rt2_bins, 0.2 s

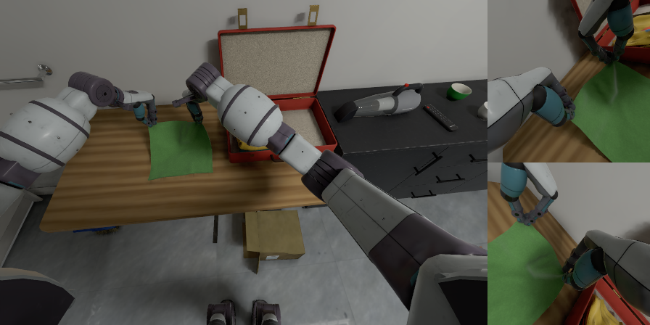R 730 190 134, -1 -1 -100, 86 51 -1, 0, tips 21 42 153, 30 61 154, 6 58 153. L 709 371 135, -1 0 -100, -94 34 1, 0, tips 22 -45 152, 30 -58 153, 6 -59 154. Base. Head 0 56. Camera 112 0 727, 56 0 -83, 0 -100 0

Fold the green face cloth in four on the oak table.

0 137 129 118 128 128 128 255 128 128 128 128 128 128 128 128 128 138 129 117 128 128 128 254 128 128 128 128 128 128 128 128 128 128 128 128 128 128
